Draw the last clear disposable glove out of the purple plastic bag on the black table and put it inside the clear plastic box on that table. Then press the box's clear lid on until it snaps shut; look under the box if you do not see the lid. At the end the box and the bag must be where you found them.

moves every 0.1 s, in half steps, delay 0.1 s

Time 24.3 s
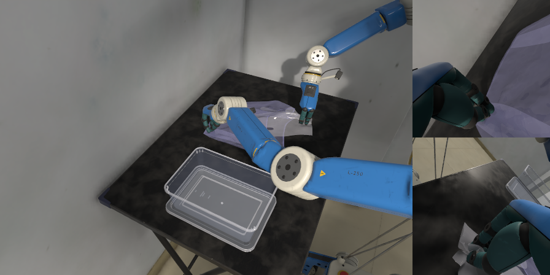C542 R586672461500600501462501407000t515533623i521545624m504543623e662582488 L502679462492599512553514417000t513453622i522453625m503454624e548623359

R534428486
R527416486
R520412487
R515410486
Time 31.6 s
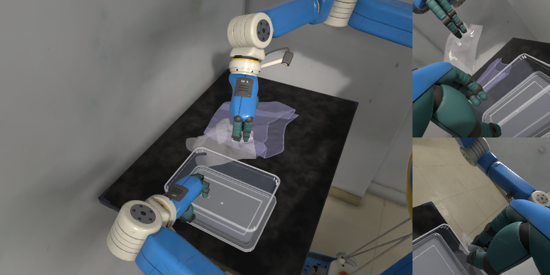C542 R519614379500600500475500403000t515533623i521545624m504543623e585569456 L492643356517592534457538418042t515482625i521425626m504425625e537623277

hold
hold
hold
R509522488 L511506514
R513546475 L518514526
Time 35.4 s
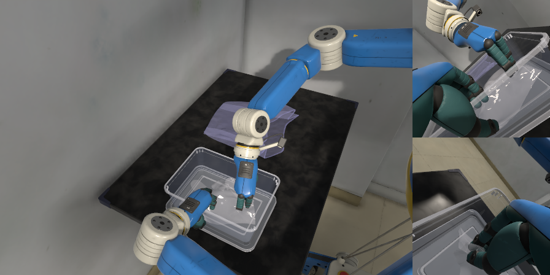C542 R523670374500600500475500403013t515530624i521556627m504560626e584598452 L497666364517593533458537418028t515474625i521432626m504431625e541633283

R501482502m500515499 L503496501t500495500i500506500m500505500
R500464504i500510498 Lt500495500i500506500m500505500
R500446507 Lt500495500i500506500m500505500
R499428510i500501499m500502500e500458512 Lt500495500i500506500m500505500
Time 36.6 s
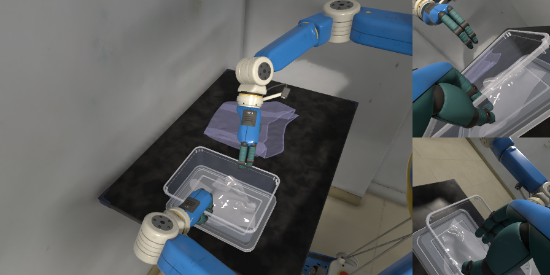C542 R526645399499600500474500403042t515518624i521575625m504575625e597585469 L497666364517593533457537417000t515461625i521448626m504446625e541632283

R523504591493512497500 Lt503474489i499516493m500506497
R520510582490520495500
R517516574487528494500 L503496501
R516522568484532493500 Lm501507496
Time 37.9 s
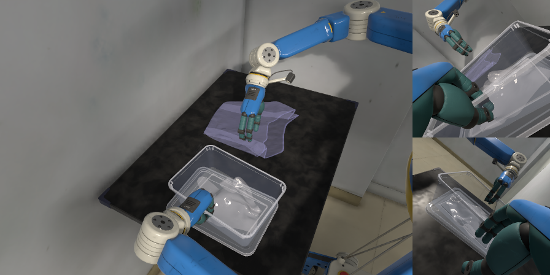C542 R532650423503599485449489415042t515518624i521575625m504575625e616591481 L497666364517593533457537417000t514460625i522449626m504444626e541633283

Rt500489502i498514502m500484489
Rt500478501i496520501m501472472
Rt500474498i495524497m502475461
Rt500481497i496517497m502486467 Lt506476489
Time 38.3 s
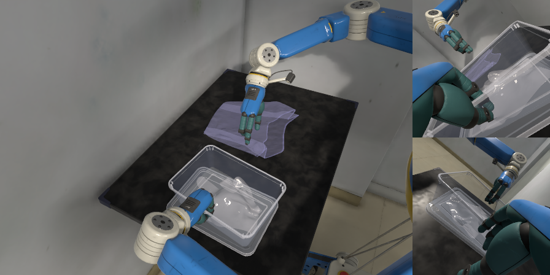C542 R532650423503599485449489415060t515498626i517596626m505548597e616591481 L497666364517593533457537417000t514460625i522449626m504444626e541633283

Rm501496478
Rm500499490
Rm500500495
Rt500508501i500496501 L502494499
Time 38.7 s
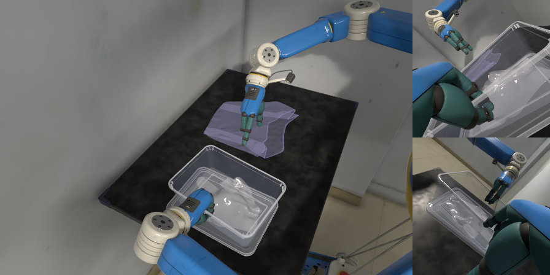C542 R532650423503599485449489415071t515488623i515604624m506544575e616591481 L497666364517593533457537417000t515459624i522449626m504444626e541633283

R501502497t501516501i500487501 L502482499
R500504496t500515499i500488501 L502466499
R499508494t500512493i500491498 L502454499
R499508494t500512486i500491489 L501450497
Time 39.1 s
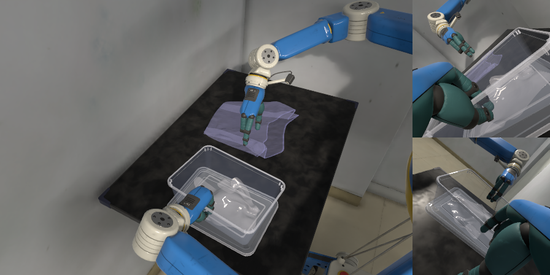C542 R531651423503599485449489415049t515504623i515591626m506544574e615591481 L497662364517593532457537417000t515459624i522448626m504444626e541632282

R499508494t501510485i501489482e490500495 L496448490t507476490i497517492m501509495
R499508494t501511489i501491485 L491444482502500499500
R496510490t501512494i501491492 L486442473
R495514484t501508498i501490498 L483442468i499516493
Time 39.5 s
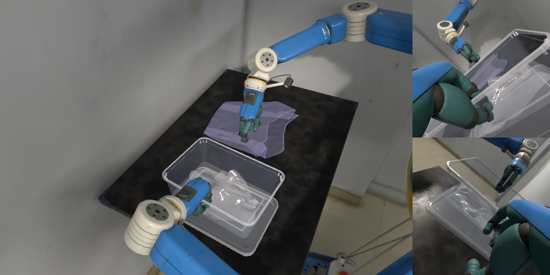C542 R530654421503599485449489415025t517520607i516576608m506544574e613592479 L495650360517593533458537417000t514459625i520448626m505445625e538627280

R490520476t500503499i500495499 L479448461
R486524469i500496500 L475454456
R481528465i500498500 L474464450
R480530463t500501500 L474472450
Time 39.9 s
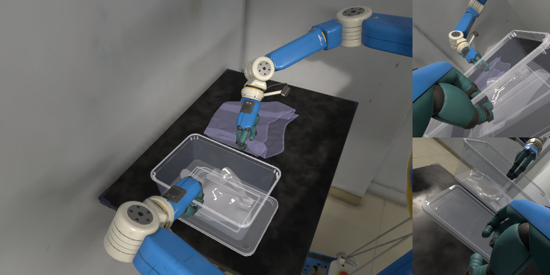C542 R528658417503599485449489415018t517524606i517570607m506544574e610594477 L491642353517593533458537417000t515459624i521448626m505445625e537623278

R480532463i500498500 L471476450
R481530465t500502500i500499500 L472478451
R482530467t501503499i501496499m500500499 L482484467
R484528470t501501500i500501500m500499500e473516475 L495492484
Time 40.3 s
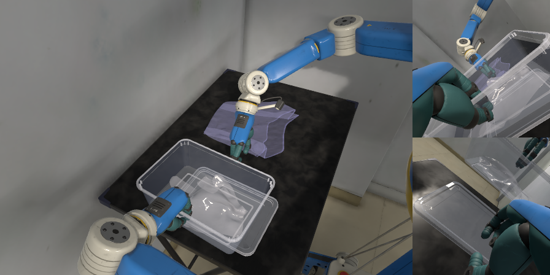C542 R523665409503599485449489415016t517525606i517568608m506544574e604599472 L485638343517593533458537418000t515459624i521448626m505445625e535619276

R485526476i500501500m500500501e476514477
R487524480t500499501m500500501e479516478 Lt508476489m500508496
R488526481e482520478 L504496502
R490524483
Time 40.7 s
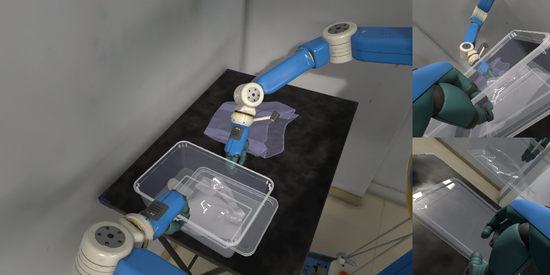C542 R520671404503599485449489415015t517526606i517568607m506543575e600602468 L484638342517593533458537418000t515459624i521448626m505445625e535618276

R494516490
R500504496
hold
hold
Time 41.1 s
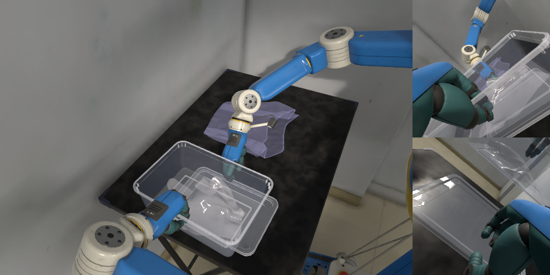C542 R518674402503599485449489415015t517526607i517568607m506543575e598605465 L484638342517593533458537417000t515459624i521448626m505445625e535618276

hold
hold
R503514493500504500500
R506530487500506500500
R509536488500506500500
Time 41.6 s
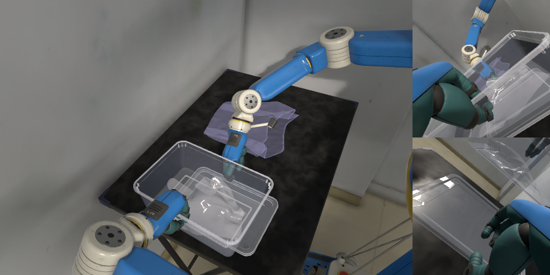C542 R518675402503599485448489415015t517526607i517568607m506543575e598605465 L484638342517593533458537417000t515459624i521448626m505445625e535618276

R506530491
R505526497 Lt509476489i498517492
R504522500
R503512501 Li496518492
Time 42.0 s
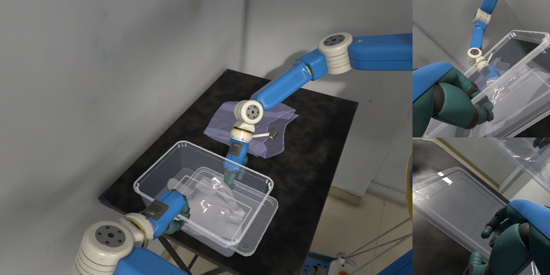C542 R519682400503599485446489417015t517526607i517568607m506543575e598609463 L484638342517593533458537417000t516459624i523448626m505445625e535618276

Li492519491
hold
hold
Rt500511501i501489501 Li496519491
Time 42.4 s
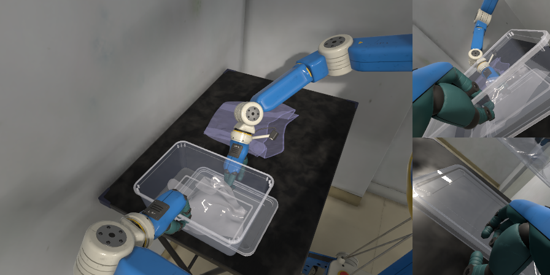C542 R519683400503599486446489417015t518526605i517568607m506543575e598610463 L485638342517593533457537418000t517459625i523448626m505445625e535618276

Rt500502500i500498499m500500499
Rt500506499i501495498m500500497
Rt501508497i501493496
Rt501509497i501492496m500500497
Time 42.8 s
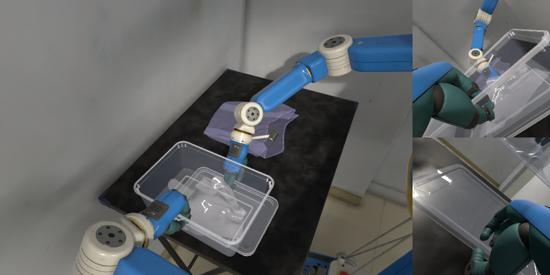C542 R519683400503599486446489417007t518531605i518563607m506543574e598610463 L484638342517593533458537418000t517459625i523448626m505445625e535618276

Ri501493498m500500497
Rt501508497i501492497m500500497
Rm500500497
Rm500500497
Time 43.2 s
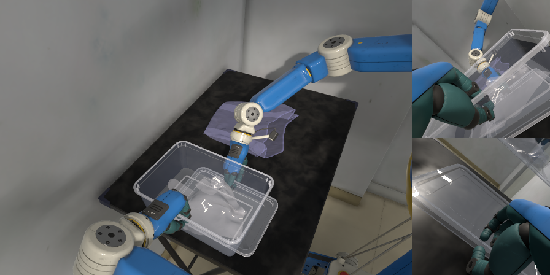C542 R519683400503599486446489417003t518534604i518561606m506544569e598610463 L484638342517593533457537418000t517459625i523448626m505445625e535618276

Rm500500497
hold
Rm499497500
hold
hold
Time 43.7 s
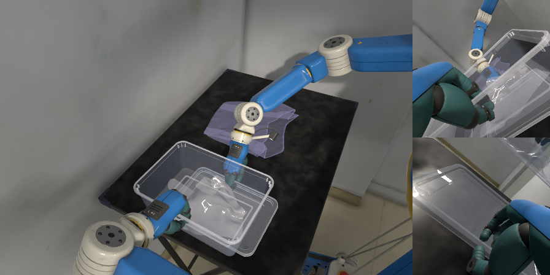C542 R519683400503599485446489417002t518534605i518561606m506542566e598610463 L484638342517593533457537417000t517459625i523448626m505445625e535618276

Rm500498502
Rm500498502
Rm500498502
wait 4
R503494498
R504484500
R505470504e502478511
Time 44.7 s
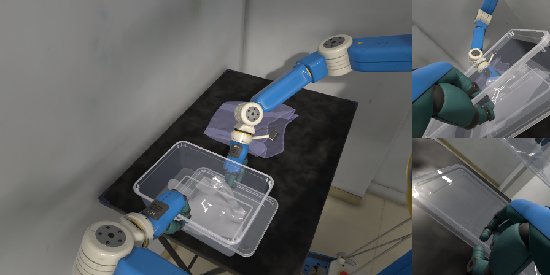C542 R519683400503599485446489417000t518534605i518561607m505538569e598610463 L484638342517593533458537417000t517459625i523448626m505445625e535618276

R508462514
R521464534
R532470556
R541480574
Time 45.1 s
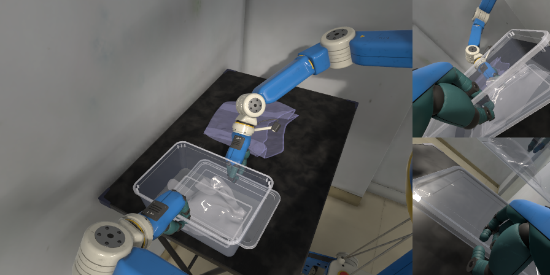C542 R522676406503599486446489417000t518534605i518561607m505538569e602605469 L484638342517593533458537418000t517459625i523448626m505445625e535618276

R543484581e556492541
R547484584e557488540
R546480582e555486536
R543470574e552484531
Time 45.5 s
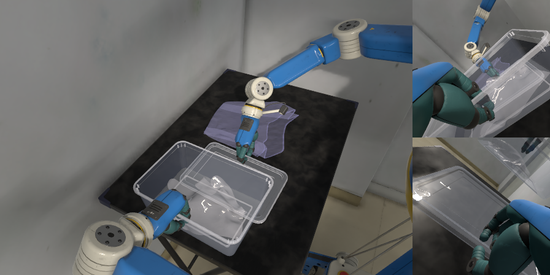C542 R531674423503599486446489417000t518534605i518561607m505538569e614602477 L484638342517593533458537418000t517459625i523448626m505445625e535618276

R537456564e546472528 L503500501
R529436550 L503512501
R521420534 L504526502500498500500
R513408518 L504536502500496500500
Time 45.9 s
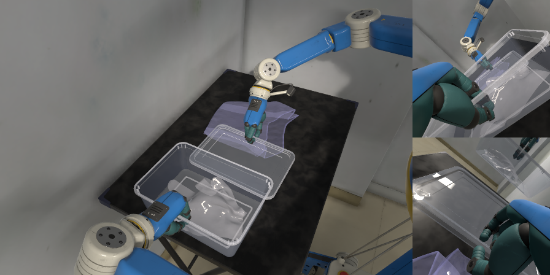C542 R536662433502599485446489417000t518534605i518561607m505538569e622595483 L484641342517593533458537417000t517459625i523448626m505445625e535619276

R506404506 L506540501500496500500
R499408494e498456504 L506542501500496500500
R492414484e491456501 L505542504500496500500
R484430470e478466495 L508538509e508514502
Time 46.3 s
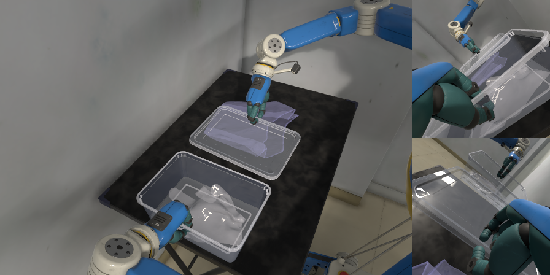C542 R536646433503599486446489417000t518534605i518561607m505538569e624589484 L485649343517593533460537416000t517459625i523448626m505445625e537622276

R478450457e470480490 L513532518501498502500
R473470453e463490485 L522520531
R476488454e462502484 L530514545500498500500
R475496456e461504482 L535504553
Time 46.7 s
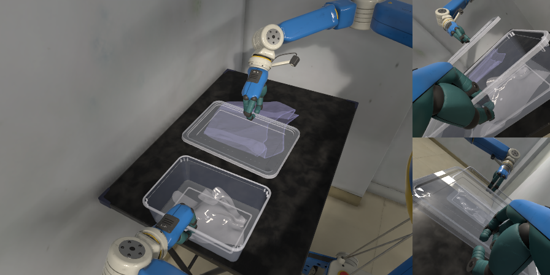C542 R532638425503599486446490417000t518534605i518561607m505538569e618583482 L487656347516593533461537416000t517459625i523448626m505445625e539626276

R479506461e463504483 L537504557
R481512465 L535506553
R484516470 L532510548
R488520477 L525516536
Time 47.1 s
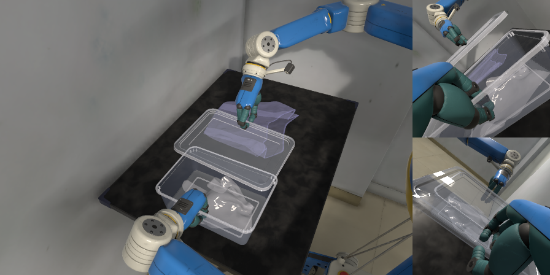C542 R527640417503599485446489417000t518534605i518561607m505538569e611584479 L494658358516593533461537415000t517459625i523448626m505445625e541629278

R496528486 L518524526
R499532491 L512526516
R500532496 L508524509
R501520497 L505522504
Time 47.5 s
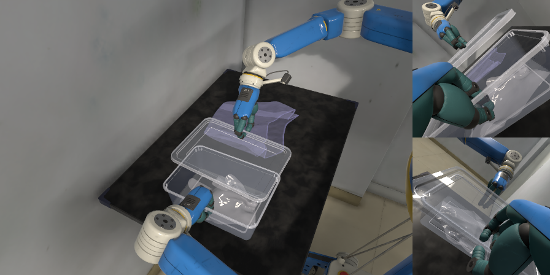C542 R525647414503599485446489417000t518534605i518561607m505538569e608588477 L497664363516593533461537415000t517459625i523448626m505445625e542633281

L504520502502500499500
R503498501 L503510501
hold
hold
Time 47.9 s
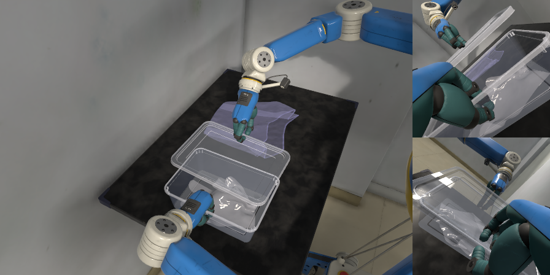C542 R525648414503599485446489417000t518534605i518561607m505538569e608589477 L497667364516593534461537416000t517459625i523448626m505445625e543634282

hold
Lt504487495i497510496m500504498
Lt499500500i500501500m500501500
Lt500502500i501498500m500498500
Lt501504500i501495500m500496500
Lt501509499i501488498m500489499
Lt500512499i499483499m500491500
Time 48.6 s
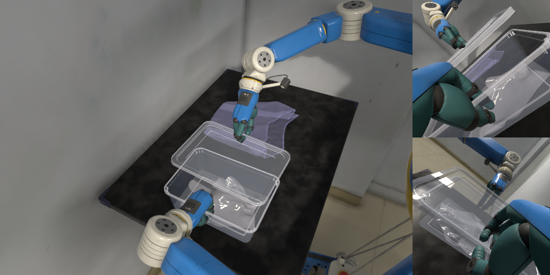C542 R525648414503599485446489417000t518534605i518561607m505538569e608589477 L497666364516593534461538416003t516463625i524446627m505443625e543634282

Lt499509500i498487498
L503498501t499504500i498496499
Lt499500500
Lt500499500i499502500
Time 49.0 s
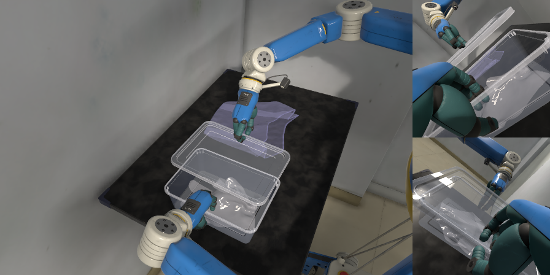C542 R525648414503599485446489417000t518534605i518561607m505538569e608589477 L497667364516593534462538416025t515473624i522432625m505435625e543634282

L502484499t500499500
L500458496i500501500
L498438492498500501500i500501500
R504496500 L495434489495502503500
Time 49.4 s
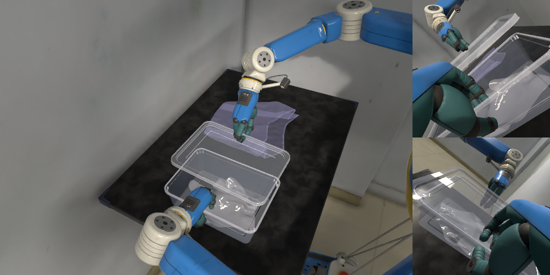C542 R525648414503599485446489417000t518534605i518561607m505538569e608589477 L496660363516593534462537416023t515473624i521434625m505434625e542632280

L492436484490504506500
L485440476485508509500
L481446469477512512500
L480450463472514515500
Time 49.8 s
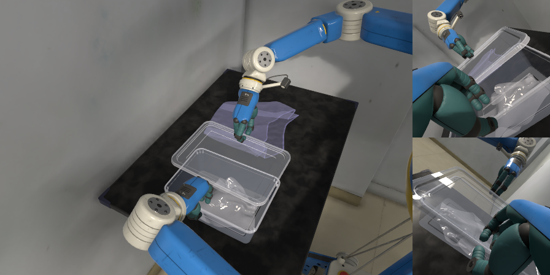C542 R525648414503599485446489417000t518534605i518561607m505538569e608589477 L494650359513596526457528414023t515473624i521434625m505434625e538627279

L483460468475510513500
L491476482
L499490494497502502500
hold
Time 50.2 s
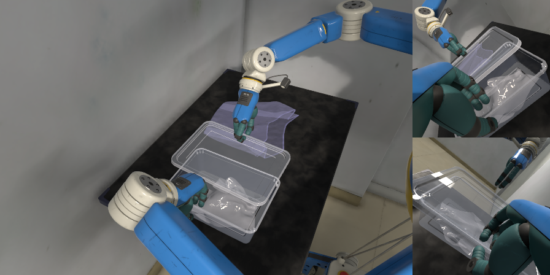C542 R525648414503599485446489417000t518534605i518561607m505538569e608589477 L491644353507599512450514414023t515473624i521434625m505434625e533618279

hold
R492498484503500498500 L504488502t500495500i500504500m500504500
R481500465507498493500 L504480502
R476502454511498491500e437484459 L507478507498500501500i500504500m500504500
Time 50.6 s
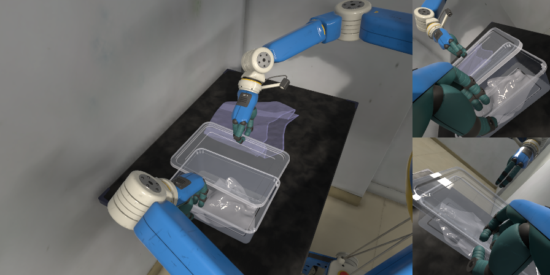C542 R524648412504599487446491416000t518534605i518561607m505538569e607589476 L491643353507599512450514414019t515470624i521436625m505436625e533618279

R474502455513498490500 L510484513497500502500t500495499i500503499m500501500
R477502458511498491500 L517492524493500504500t499500500i499500500
R480504460509498492500 L525500536491500505500t500493498i500505499m500502499
R489508474506498494500 L529502543491502505500t500501500i500498500m499500500
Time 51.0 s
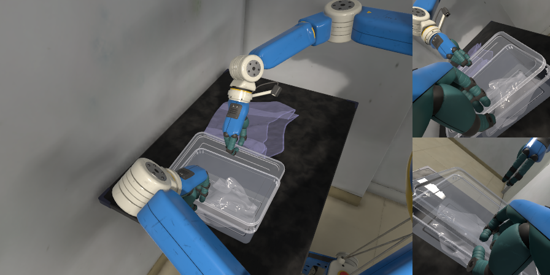C542 R519650403512599496447503415000t518534605i518561607m505538569e594586466 L493642358505600508450509414011t515466624i521440625m505439625e532617281

R495510489 L529502543491502505500t501494498i500503499m500502499
R502512499 L529502543491500505500t500503501i500498501m500499501e489496521
R504512502501500502500 L527504540491500505500t501496499i500504500m500501500
R505506504 L522506531493500504500t501490497i500508498m500503499
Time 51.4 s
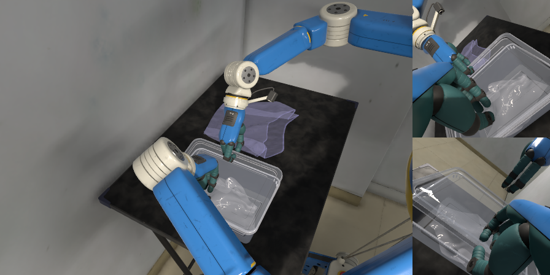C542 R518652401514599497448505415000t518534605i518561607m505538569e592587464 L497643365502600502449503414009t515464623i521440625m504439625e531617284

R506502506 L515510521t500503501i500499500m500500501
R507504507497500502500 L510512513498500501500m500499501
R506510506493500504500 L507514507
R506516506488500507500 L506514506
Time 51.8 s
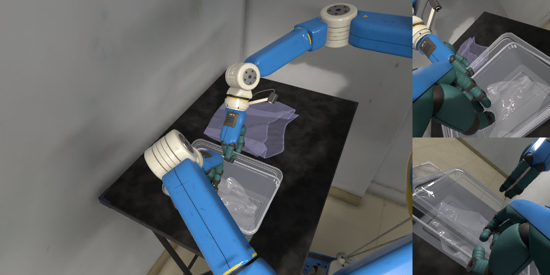C542 R518654402512599496448503415000t518534605i518561607m505538569e593589465 L500646369500600499449500414010t515466624i521440625m504440626e530618286

R508522505486500508500 L506514506
R507522503486500508500 L506514506
R504520502488500507500e516528507 L508516505
R502516503490500506500 L507516503
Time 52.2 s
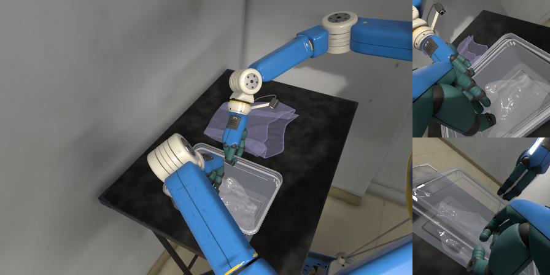C542 R519659402507599487448492415000t518534605i518561607m505538569e597595467 L500649370500600499449500414011t515466624i521440625m504440626e531620287

R503514501491500505500 L505514504
R503508501493500504500 L505514504
L506514506
hold
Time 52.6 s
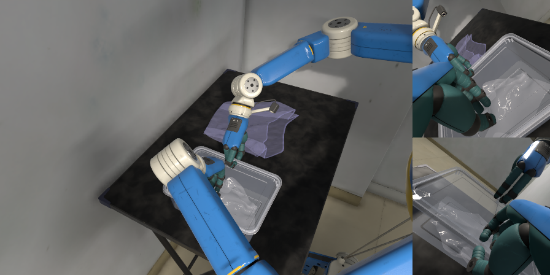C542 R519661402505598482448487415000t518534605i518561607m505538569e598598468 L501652371500600499449500414011t515467624i521440625m504440626e531621287

hold
hold
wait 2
L504508502
L504520502
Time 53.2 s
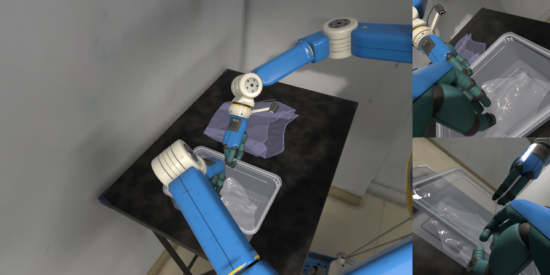C542 R519661403505598482448487415000t518534605i518561607m505538569e598599468 L501654371500600499449500414011t515467624i521440625m504440626e532622287

L504524502
L504518502
R504498500 L503516501
R502500499 L503520501
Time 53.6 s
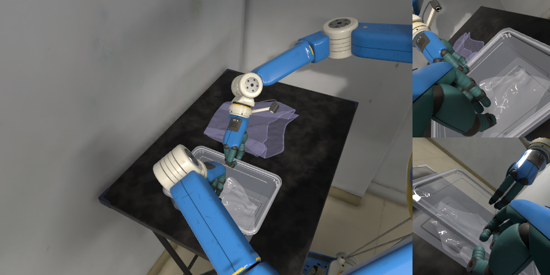C542 R519661403504598482448487416000t518534605i518561607m505538569e598599468 L501657371500600500449500414011t515467624i521440625m504440625e532623288

R502506499 L503528501i500499501m500499500
R500510500 L502532499
R500512500 L502534499t499499500i500498501m500498500
R500514500 Lm500499500
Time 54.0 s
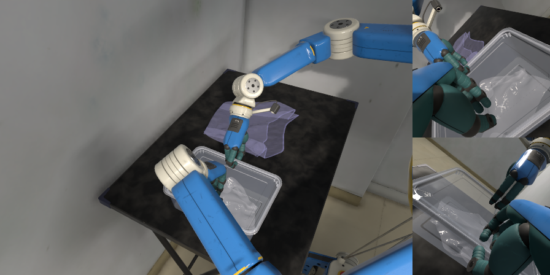C542 R519662402504598482448487416000t518534605i518561607m505538569e598599467 L502657371499600500449500414012t515468624i521441625m504439625e532623288

Li500497501
R500512500 Li501496501
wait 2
R500506500t501504499i501496499m500499501 L502524499t499498500i500496501
R502502499t500500501i500499500m500500499 L502516499i500495501
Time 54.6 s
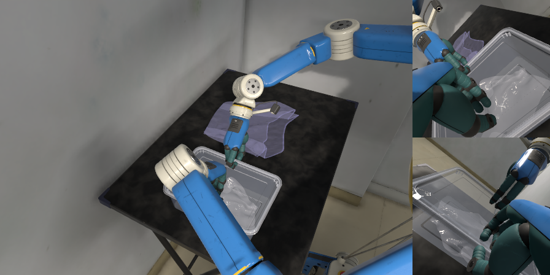C542 R519662402504598482448487416000t518534604i518561607m505538569e598600467 L501657371499600499449499414012t515468624i521441625m504439625e532623288

R502498499t500497501i500502500m500500499 L502510499m500501500
R502494499t500495501i499504500 L504506500i501495502
R502490499t499489501i499511500m500502502 L506504501
R501486502t498483503i497517503m501503504 L506502501
